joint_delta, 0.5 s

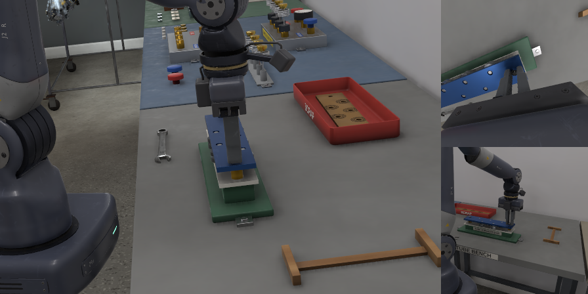R joints 7 16 96 0 68 163, 432 -46 86, 1 0 -100, 17 -99 0, 13. Torso joints 399. Base. Camera 621 -1034 454, -19 92 -34, 98 17 -9

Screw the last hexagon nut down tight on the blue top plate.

R501488482500530504511 B500500500
